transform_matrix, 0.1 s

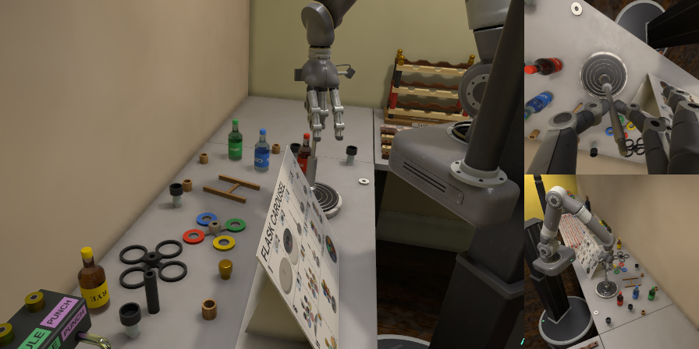R 429 182 256, -12 2 -99, -97 20 13, 4, tips 0 -15 174, 30 95 176, 0 12 178, -30 98 176. Base. Camera -480 758 660, 80 -37 -47, -40 -91 3
matrix: -0.204 -0.971 -0.123 0.429 -0.979 0.203 0.024 0.182 0.002 0.125 -0.992 0.256; gripper: 0.004; thumb: 0.000 -0.015 0.174; index: 0.030 0.095 0.176; middle: 0.000 0.012 0.178; ring: -0.030 0.098 0.176
base: 0.000 0.000 0.000

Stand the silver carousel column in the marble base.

matrix: -0.204 -0.970 -0.131 0.431 -0.979 0.203 0.024 0.181 0.003 0.133 -0.991 0.254; gripper: 0.000; thumb: 0.000 0.022 0.152; middle: 0.000 -0.044 0.133; ring: -0.030 0.098 0.175
